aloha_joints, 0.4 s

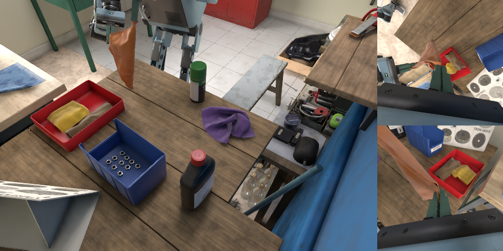R joints 66 4 -40 126 7 -105 9, 514 -18 202, 75 27 -61, 51 -81 27, 3. L joints 160 30 -119 84 130 -76 156, 557 151 351, 14 -22 -97, 93 37 5, 2. Torso joints 402. Base. Camera 1273 636 750, -61 -25 -75, -37 93 -1
[2.797, 0.523, -2.069, 1.466, 2.267, -1.331, 2.717, 0.01, 1.148, 0.065, -0.697, 2.202, 0.128, -1.826, 0.165, 0.02, 0.402, 0.000, 0.000, 0.000]

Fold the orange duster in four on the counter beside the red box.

[2.743, 0.555, -1.987, 1.515, 2.213, -1.382, 2.642, 0.01, 1.302, 0.133, -0.665, 2.210, 0.452, -1.998, 0.177, 0.00, 0.402, 0.000, 0.000, 0.000]
